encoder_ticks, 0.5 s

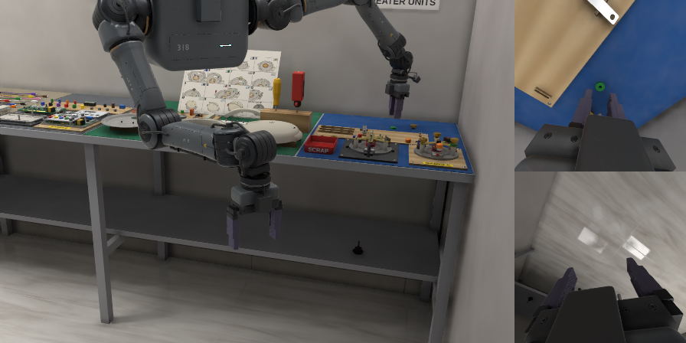R joints 30 -7 -11 69 0 -100 13, 587 -120 -2, 0 0 -100, 0 -100 0, 94. L joints 2 107 -93 65 1 42 -15, 26 843 64, -1 0 -100, -96 26 1, 30. Torso joints 537. Base. Camera 1499 -656 531, -81 48 -34, 50 86 2
2390,1972,1922,2836,2043,911,2200,94,2070,3269,986,2791,2060,2528,1872,30,537,0,0,2048

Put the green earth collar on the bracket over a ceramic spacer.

2390,1972,1921,2836,2043,911,2201,94,2073,3230,983,2764,2061,2514,1874,30,537,0,0,2048
